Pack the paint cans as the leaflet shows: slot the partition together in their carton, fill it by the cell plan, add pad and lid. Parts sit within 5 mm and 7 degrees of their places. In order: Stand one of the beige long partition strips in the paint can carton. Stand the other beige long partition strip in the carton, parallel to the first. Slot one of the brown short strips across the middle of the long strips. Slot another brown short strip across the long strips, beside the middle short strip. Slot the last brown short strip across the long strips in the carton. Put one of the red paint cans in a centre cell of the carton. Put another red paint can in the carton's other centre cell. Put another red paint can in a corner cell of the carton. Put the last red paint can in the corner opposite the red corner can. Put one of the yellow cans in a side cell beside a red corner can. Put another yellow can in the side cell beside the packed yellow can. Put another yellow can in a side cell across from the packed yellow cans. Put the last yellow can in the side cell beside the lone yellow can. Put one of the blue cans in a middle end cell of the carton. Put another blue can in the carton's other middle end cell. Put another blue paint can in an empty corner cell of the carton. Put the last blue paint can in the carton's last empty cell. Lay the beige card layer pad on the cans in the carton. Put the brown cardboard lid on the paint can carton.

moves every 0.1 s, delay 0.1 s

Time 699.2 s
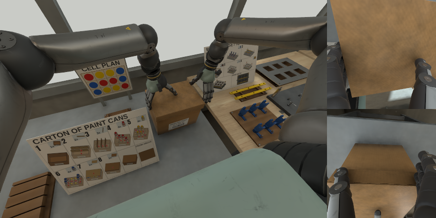C552 R545623372483598489546498411126t500424646i523574647m500574647r477574647e598530321 L494616355519598504592480533126t500576645i523426647m500426646r477426647e428531299

R499512499e500510503 L500514499
R499513499 L500513499
R499510499 L500510499
R498507498r500499500 L500507499
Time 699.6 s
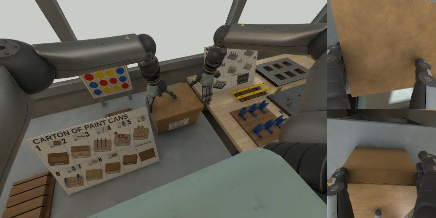C552 R545628372484598493546501411126t500425645i523574647m500574647r477575647e599533321 L494622355520598506592479533126t500576645i523426647m500426646r477426647e426535300

R498505498 L500505498i500502500m500501501
R498502498 L500503498
hold
Rt500500499
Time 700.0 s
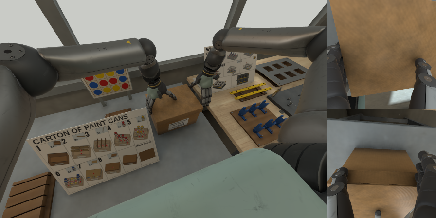C552 R545630372484598493546501411126t500424645i523574647m500574647r477575646e599534321 L494625355520598506592479533126t500576645i523426646m500426647r477426647e426536300

hold
R499500498
R502500499 L496499497i500502501
R506500501r500498501 L493499496
